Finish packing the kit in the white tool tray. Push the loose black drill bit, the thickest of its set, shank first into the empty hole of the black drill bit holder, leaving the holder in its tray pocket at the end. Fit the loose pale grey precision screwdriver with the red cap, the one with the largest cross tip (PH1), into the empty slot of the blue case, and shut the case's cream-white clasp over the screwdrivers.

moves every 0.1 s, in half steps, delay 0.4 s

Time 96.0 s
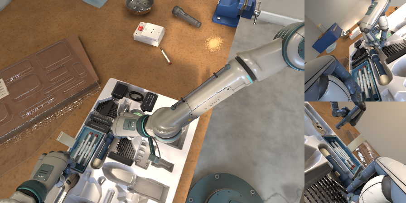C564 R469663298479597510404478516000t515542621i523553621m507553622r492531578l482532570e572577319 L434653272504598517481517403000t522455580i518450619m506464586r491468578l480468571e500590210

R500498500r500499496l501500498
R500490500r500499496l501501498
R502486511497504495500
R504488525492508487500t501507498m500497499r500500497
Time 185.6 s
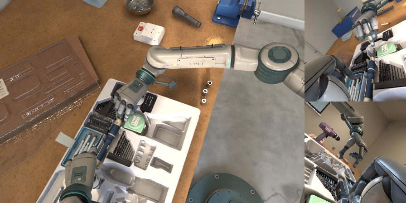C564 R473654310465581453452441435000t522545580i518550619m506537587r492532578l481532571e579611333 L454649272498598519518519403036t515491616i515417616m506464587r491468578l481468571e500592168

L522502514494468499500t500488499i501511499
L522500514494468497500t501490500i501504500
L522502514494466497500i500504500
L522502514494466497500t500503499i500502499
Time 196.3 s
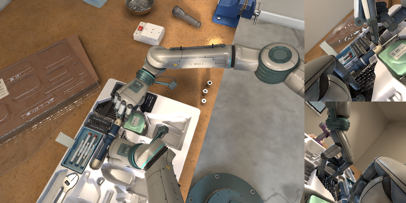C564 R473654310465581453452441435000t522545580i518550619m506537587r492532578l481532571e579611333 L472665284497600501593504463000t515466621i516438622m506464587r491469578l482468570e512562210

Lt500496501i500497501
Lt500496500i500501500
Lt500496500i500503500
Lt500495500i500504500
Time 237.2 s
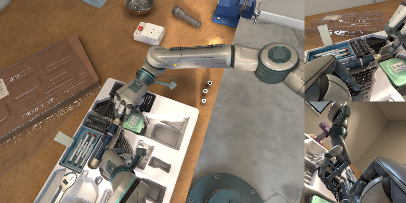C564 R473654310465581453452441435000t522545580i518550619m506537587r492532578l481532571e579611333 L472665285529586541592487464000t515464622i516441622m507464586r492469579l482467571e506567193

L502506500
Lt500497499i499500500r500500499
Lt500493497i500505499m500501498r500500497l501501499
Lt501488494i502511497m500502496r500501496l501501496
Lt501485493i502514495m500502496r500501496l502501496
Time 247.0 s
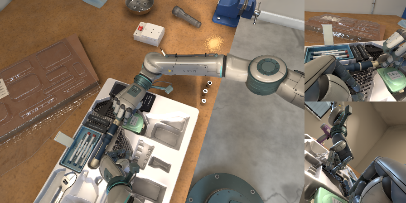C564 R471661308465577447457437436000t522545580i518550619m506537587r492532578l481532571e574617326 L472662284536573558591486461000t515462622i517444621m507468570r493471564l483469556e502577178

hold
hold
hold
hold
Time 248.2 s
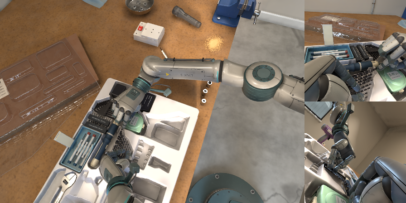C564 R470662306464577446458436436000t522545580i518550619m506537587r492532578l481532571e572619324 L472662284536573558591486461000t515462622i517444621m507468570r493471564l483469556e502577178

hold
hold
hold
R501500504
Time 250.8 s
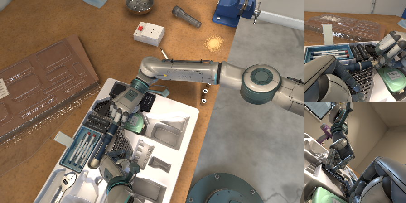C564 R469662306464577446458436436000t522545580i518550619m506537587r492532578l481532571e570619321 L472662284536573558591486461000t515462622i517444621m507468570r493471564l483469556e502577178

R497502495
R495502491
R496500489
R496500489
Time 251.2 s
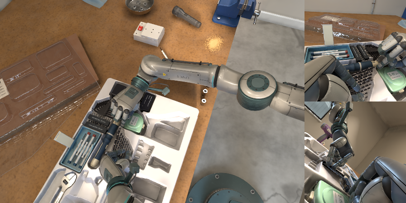C564 R469663308465577446458436436000t522545580i518550619m506537587r492532578l481532571e567621317 L472662284536573558591486461000t515462622i517444621m507468570r493471564l483469556e502577178

hold
R499500496
Ri500503501
hold
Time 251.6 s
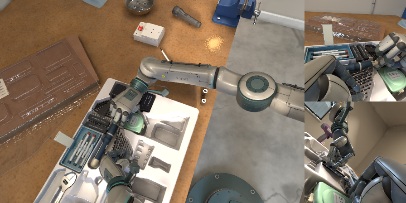C564 R468663306465577446458436436000t522545580i518549619m506537587r492532578l481532571e567621316 L472662284536573558591486461000t515462622i517444621m507468570r493471564l483469556e502577178

Ri499504501
hold
R500500498i499505502
R503500505
R506496513i499505502 L502500498
R505488517502502500500i499504501 L502500498498500502500
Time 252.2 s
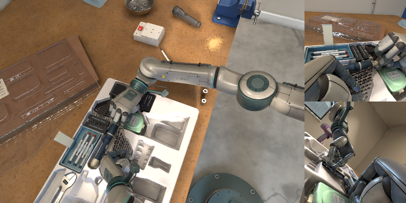C564 R468663306465577446458436436000t522545580i518547618m506537587r492532578l481532571e567621317 L472662284536573558591486461000t516462622i517444621m507468570r493471564l483469556e502577178

R508480515504504499500i500499500 L502500500496500501500
R513474510505504495500 L504502503491500503500
R515466506505504495500i500497499 L504502503489500504500
R514466504505504497500 L502502502487500506500
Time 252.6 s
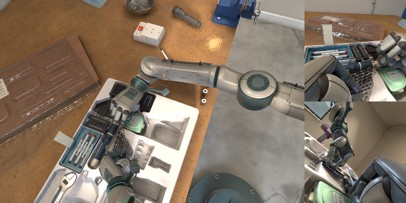C564 R469663308464577446458436436000t522545580i517552620m506537587r492532578l481532571e567621317 L472662284535574558591486461000t515462622i517444621m507468570r493471564l483469556e502577178

R512468504505504497500i500499500e532478531 L502504502487500506500
R508480501 L502504502487500504500e511474534
L502504502489500504500e512472536
L502504502489500504500
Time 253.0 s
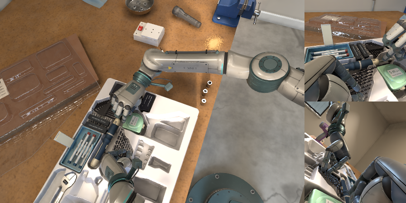C564 R471656310465580451454440435000t522545580i518550619m506537587r492532578l481532571e575614328 L473663284534578553592486462000t515462622i517444621m507468570r493471564l483469556e502574181

L502502502491500505500
L502502500493500503500
R500500500 L502502500496500501500
L500502500496500501500
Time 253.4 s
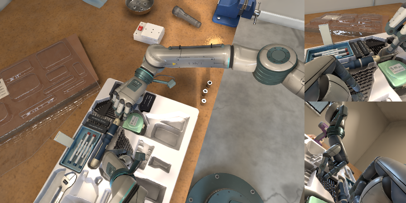C564 R472653310465581453452441435000t522545580i518550619m506537587r492532578l481532571e579611332 L473664284531584545592486463000t515462622i517444621m507468570r493471564l483469556e505569189

hold
hold
L500502500l500500501
Lt501489495i501509497m500499504r499500502l500500502
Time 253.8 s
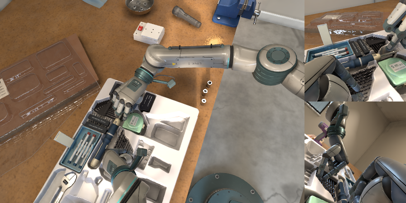C564 R472653310465581452452441435000t522545580i518550619m506537587r492532578l481532571e579611332 L473665284529586541592486464000t515462622i517444621m507468570r493471564l483469556e506566193

L498502500t500497498i500502499m499498510r499499506l500499509
Lt500502500i499497501m499498511r499500509l499499512
Lt500503500i499496501m499497509r499498510
Li499495501m500497508r500498507
L500500500r500499503l501499504
L500496500t500502500i499495501r500499501l501499502
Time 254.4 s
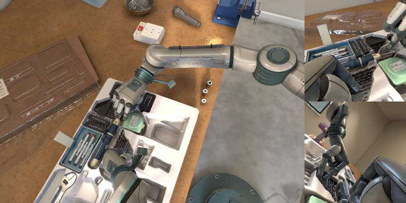C564 R472653310465581452452441435000t522545580i518550619m506537587r492532578l481532571e579611332 L473665284529587541592486464000t515462622i517444621m507467574r492471567l483469559e507565194

L500492500t500503501m500500501l500499502
L500484500i500497501e505492495
L500464498500500502500t500500501i500498500
L501446494495500505500t500499500i500501500
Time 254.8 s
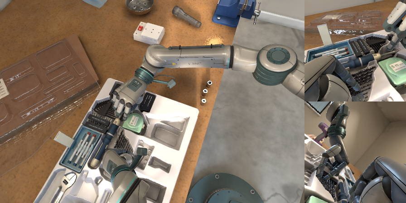C564 R472653310465581452452441435000t522545580i518550619m506537587r492532578l481532571e579611332 L473665284529587541592486464000t515463622i516441622m506464586r492469577l482468569e507565194

L505448493488502514500i500502500
L507460491482502524500
L506464491480500527500
L504468490478500527500
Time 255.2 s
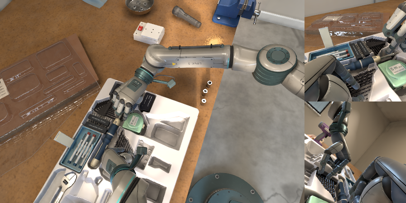C564 R472653310465581452452441435000t522545580i518550619m506537587r492532578l481532571e579611332 L473660284529587541592486464000t515466622i516438622m506464587r491468578l482468570e509562193

L504468490478502527500
L506472491480500525500
L503482494487500516500
hold
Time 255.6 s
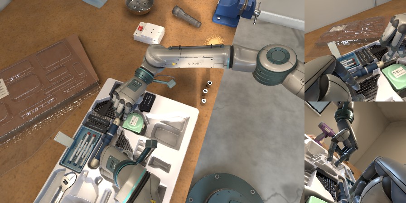C564 R472653310465581452452441435000t522545580i518550619m506537587r492532578l481532571e579611332 L473651282515594530593496465000t515465622i516440622m506464587r491468578l482468570e518552196

hold
hold
hold
hold
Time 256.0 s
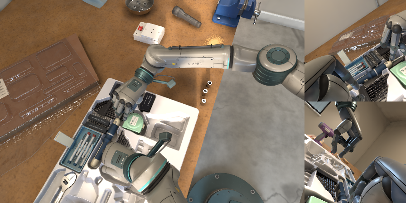C564 R472653310465581452452441435000t522545580i518550619m506537587r492532578l481532571e578611332 L474645280499599516593507464000t515465622i516440622m506464587r491468578l482468570e526545202

L502500502
L502500502
hold
hold
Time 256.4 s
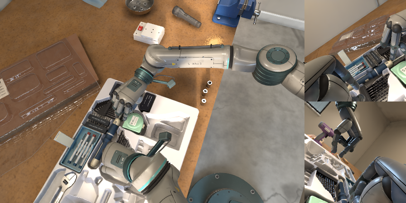C564 R472653310465581452452441435000t522545580i518550619m506537587r492532578l481532571e579611332 L473645279499599516593507464000t515465622i516440622m506464587r491468578l482468570e526545202

hold
Rt499501504i499508502
Rt497490526i498519504
Rt495466540i498538502
Rt494449534i499545497l501501500
Ri500533496
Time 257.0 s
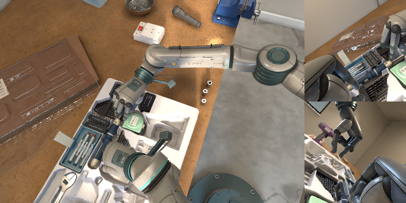C564 R472653310465581452452441435000t522545580i518550619m506537587r492532578l481532571e579611332 L474645280499599516593507464000t515465622i516440622m506464587r491468578l482468570e526545202

hold
Rt499489500i500505498l501500500
Rt500494500
R503498507502502500500t500506500i500495502
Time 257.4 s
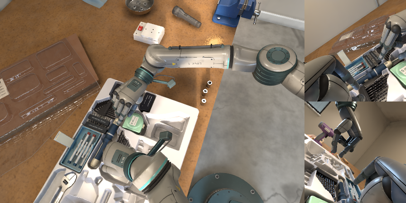C564 R472653310465581452452441435030t517517619i515586623m506537587r492532578l481532571e579611332 L474645280499599516593507464000t515465622i516440622m506464587r491468578l482468570e526545202

R519490544511510498500t500512500i499489503
R537482585517518493500i499489503
R547476603521520493500t500508497i499490498
R547476603523520494500t500510490i500488488
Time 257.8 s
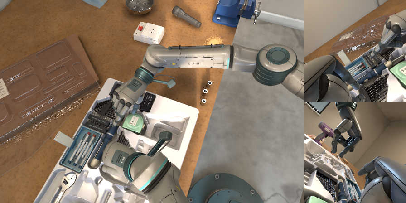C564 R472653310465581452452441435064t515491622i516603619m506537587r492532578l482532571e579611332 L474645280499599516593507464000t515465622i516440622m506464587r491468578l482468570e526545202

R543482600524520492500t500510487i501488483
R543488600522520491500t501511488i502490487
R543502600522520491500t502512491i502490494
R543514602522522489500t502511494i502490498
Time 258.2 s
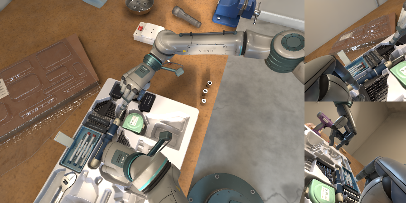C564 R479650326464587466443451434046t515503622i515591622m506537587r492532578l482532570e588604340 L474645280499599516593507464000t515465622i516440622m506464587r491468578l482468570e526545202

R541522600522520487500t501510496i501494499
R541526602522520487500t500504498i500495499
R541530598520520489500t500504500i500497500
R541534598520520489500t500499500i500498499
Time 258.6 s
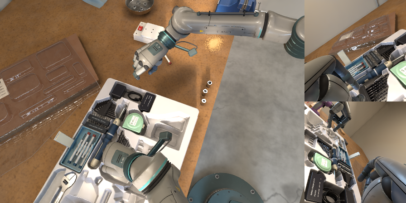C564 R488648349465593487430466437024t516518607i516576606m506537587r492532578l482532570e598597344 L474645280499599516593507464000t515465622i516440622m506464587r491468578l482468570e526545202

R538546593520520487500t500505498i501493497m500499497r500499497l501500498
R533558586518518489500t500500499i500498499m500500499r500500499l501500500
R530572578516516488500t501506498i501493498m500499497r500499497l501500498
R526576567514514490500t500499501i499503502m500500502r499500501l500500501
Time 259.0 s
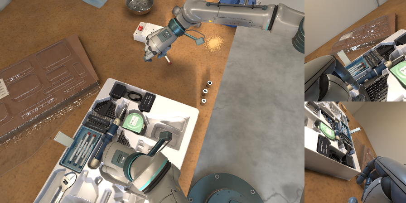C564 R498654372473596507419482445011t517526604i517569605m506537587r492532578l482532570e602595345 L474645280499599516593507464000t515465622i516440622m506464587r491468578l482468570e526545202

R514550539509508493500
R504518513
Rt500499501
R500500498
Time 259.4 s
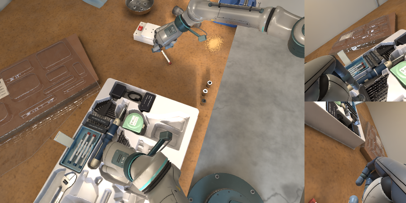C564 R506666392484596523411496455006t517529603i518564603m506536585r492531577l482532569e599600345 L474645280499599516593507464000t515465622i516440622m506464587r491468578l482468570e526545202

hold
hold
hold
R498500500
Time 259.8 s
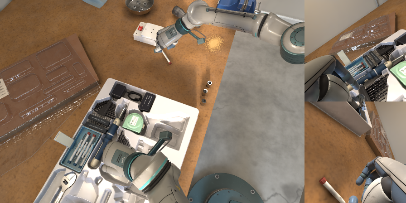C564 R508673398488596527409500458009t517528604i518567605m506536587r491531578l481532570e596604344 L474645280499599516593507464000t515465622i516440622m506464587r491468578l482468570e526545202

hold
hold
hold
R506518499
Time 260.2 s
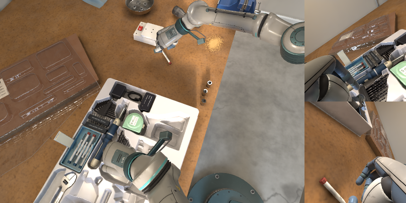C564 R508673398488595527409500458009t517528604i518567605m506536587r491531578l481532570e596604344 L474645280499599516593507464000t515465622i516440622m506464587r491468578l482468570e526545202

R511536498
R510542500
R508540499500502500500
R504534499
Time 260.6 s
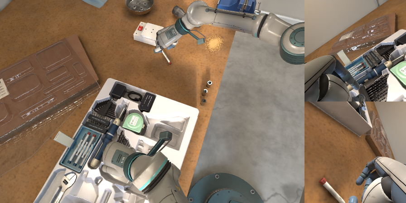C564 R508673398488595527409500458009t517528604i518567605m506536587r491531578l481532570e596604344 L474645280499599516593507464000t515465622i516440622m506464587r491468578l482468570e526545202

R502524500
R498512500
hold
hold
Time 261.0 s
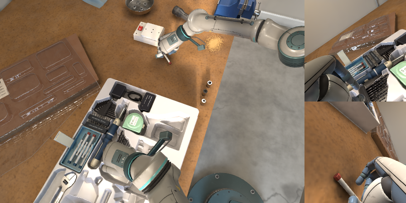C564 R510682397488596527409500459009t517528604i518567605m506536587r491531578l481532570e597607344 L474645280499599516593507464000t515465622i516440622m506464587r491468578l482468570e526545202

Rt500505500i500496500
hold
Ri500496500
R502504500t500502500i500496500
Ri500496500
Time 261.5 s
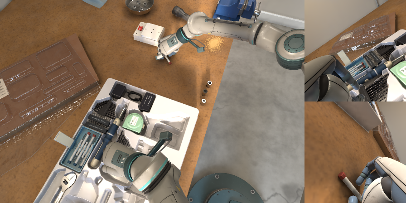C564 R510684397488595527409500459008t517528604i518567605m506536587r491531578l481532570e596609343 L474645280499599516593507464000t515465622i516440622m506464587r491468578l482468570e526545202

Rt500502500i500496500
R502502500t501503500i501495499
Ri501495499
Rt500503500i501495499
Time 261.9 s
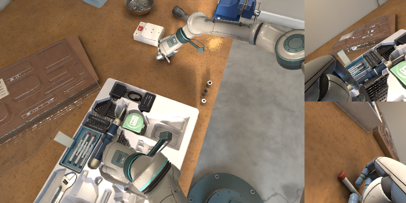C564 R510684397488595527409500459002t517533604i518563605m506536587r491531578l481532570e596609343 L474645280499599516593507464000t515465622i516440622m506464587r491468578l482468570e526545202

Rt500503500i501496499
Rt500499499i500499499
R500502500t500501498i500498498m500500498r500500498l501500499
Rt501504497i501495497m500498496r501499496l502499496
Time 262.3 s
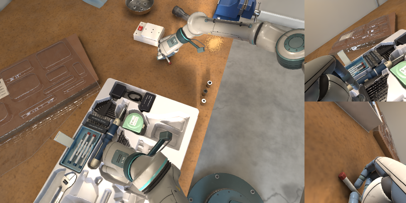C564 R510684397488596527409500459000t518536604i519558604m506536587r491531578l481532570e596609343 L474645280499599516593507464000t515465622i516440622m506464587r491468578l482468570e526545202

R500502502i501496498m500498496
Rt501505498i501495498m500498496r500499496l502500496
Rt500505498m500498496r500499496l502500496
Rt500504498m500498496r500499496l501500496
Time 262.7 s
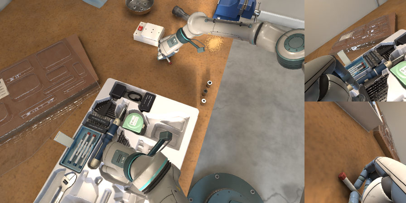C564 R510684397488596527409500459000t518536604i519556603m506536587r491531578l481532570e596609343 L474645280499599516593507464000t515465622i516440622m506464587r491468578l482468570e526545202

R500504500t500505497m500499496r500499496l501499496
Rm500499496r500499496l501499496
Rm501499496r500499496
Rm501499496r500499496l500500498
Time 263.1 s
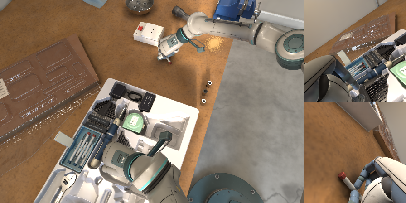C564 R510684397488595527409500459000t518538604i520555603m506533581r492530573l483531564e596610343 L474645280499599516593507464000t515465622i516440622m506464587r491468578l482468570e526545202

Rm500499496r500500496
hold
Rm500500498r500500497l500501499
R498498500
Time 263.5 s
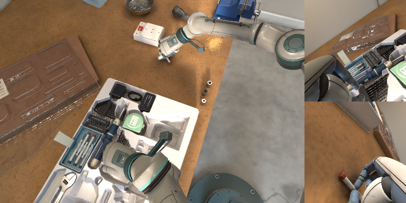C564 R510684397488595527409500459000t518538604i520555603m507532575r492528568l484530559e596610343 L474645280499599516593507464000t515465622i516440622m506464587r491468578l482468570e526545202

R498494500m500501498r500500497
R500486500t500504498
R502478498500498502500t500502499i500498499r500501499l501500501
R506468491502488502500t500501499m500501503r499501501l501500504
R507462481500476500500m500501505r499501503l501500505
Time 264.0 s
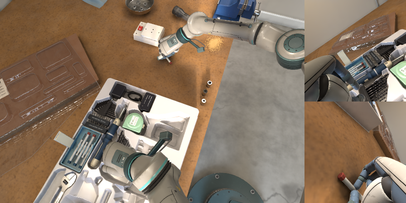C564 R510684397488596527409500459000t518538604i520555603m507531572r492528565l483531557e596609343 L474645280499599516593507464000t515465622i516440622m506464587r491468578l482468570e526545202

R511474471500466498500t500502499i500497499m500501505l500500505
R514492464500456500500t500503498r500500501
R514500460498452500500t500504498i501496498m500500501r500500499l501500502
R516500462498454500500m500500499r500500497l501500500
